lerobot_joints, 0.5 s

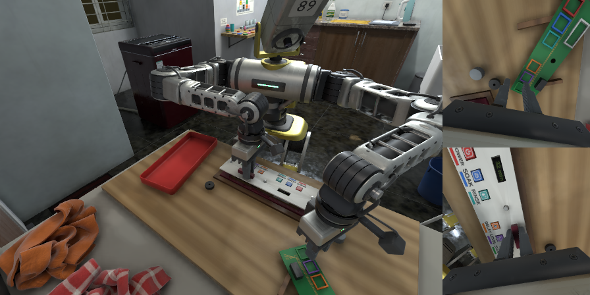R joints 100 9 -92 95 100 -89 6, 382 38 69, 0 -1 -100, 98 -18 0, 12. L joints 101 40 -99 75 99 -90 -90, 535 248 67, -1 0 -100, 82 -57 0, 26. Torso joints 279. Base. Camera 828 184 508, -71 -37 -60, -44 90 -3
{"right_j1.pos": 99.5, "right_j2.pos": 8.5, "right_j3.pos": -91.9, "right_j4.pos": 94.9, "right_j5.pos": 99.6, "right_j6.pos": -89.0, "right_j7.pos": 6.4, "right_grip.pos": 11, "left_j1.pos": 100.7, "left_j2.pos": 39.5, "left_j3.pos": -99.2, "left_j4.pos": 74.9, "left_j5.pos": 98.9, "left_j6.pos": -90.0, "left_j7.pos": -90.3, "left_grip.pos": 24, "t1.pos": 278.5, "forward.pos": 0.0, "left.pos": 0.0, "turn_left.pos": 0.0}

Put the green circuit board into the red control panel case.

{"right_j1.pos": 101.3, "right_j2.pos": 8.5, "right_j3.pos": -89.9, "right_j4.pos": 94.3, "right_j5.pos": 101.6, "right_j6.pos": -91.1, "right_j7.pos": 6.2, "right_grip.pos": 6, "left_j1.pos": 98.8, "left_j2.pos": 27.0, "left_j3.pos": -98.0, "left_j4.pos": 56.0, "left_j5.pos": 98.7, "left_j6.pos": -91.3, "left_j7.pos": -111.1, "left_grip.pos": 24, "t1.pos": 277.6, "forward.pos": 0.0, "left.pos": 0.0, "turn_left.pos": 0.0}
